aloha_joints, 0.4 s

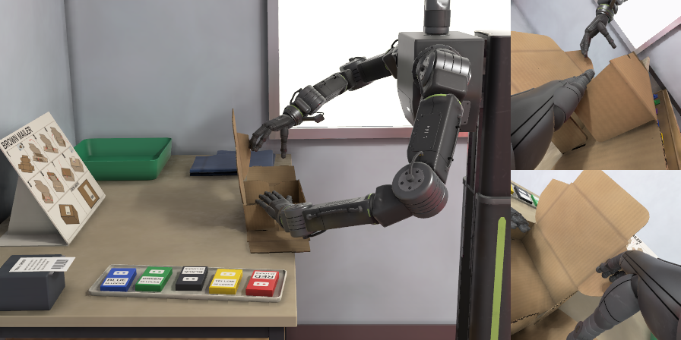R joints 56 65 -78 127 26 -37 52, 481 -142 950, 29 19 -94, 79 51 34, 81, tips 13 -11 103, 17 89 104, 3 89 105, -11 90 102, -23 86 87. L joints 16 45 -44 89 135 -38 -94, 449 110 818, 15 -63 -76, -35 69 -64, 26, tips 47 -87 63, 22 -122 80, 4 -129 86, -15 -121 82, -33 -103 71. Torso joints 749. Base. Camera 437 1910 1425, 4 -97 -25, -100 -4 -2
[0.282, 0.782, -0.775, 1.553, 2.358, -0.672, -1.636, 0.32, 0.047, -0.087, 0.063, 0.022, -0.122, 0.080, 0.004, -0.129, 0.086, -0.015, -0.121, 0.082, -0.033, -0.103, 0.071, 0.985, 1.136, -1.367, 2.218, 0.456, -0.651, 0.904, 1.00, 0.013, -0.011, 0.103, 0.017, 0.089, 0.104, 0.003, 0.089, 0.105, -0.011, 0.090, 0.102, -0.023, 0.086, 0.087, 0.749, 0.000, 0.000, 0.000]

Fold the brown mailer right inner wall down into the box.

[0.277, 0.763, -0.771, 1.527, 2.358, -0.683, -1.662, 0.35, 0.047, -0.085, 0.066, 0.022, -0.121, 0.081, 0.004, -0.128, 0.086, -0.015, -0.121, 0.082, -0.033, -0.102, 0.072, 1.052, 1.120, -1.398, 2.066, 0.600, -0.545, 0.771, 1.00, 0.013, -0.011, 0.103, 0.018, 0.090, 0.104, 0.003, 0.089, 0.105, -0.011, 0.090, 0.102, -0.024, 0.088, 0.086, 0.748, 0.000, 0.000, 0.000]
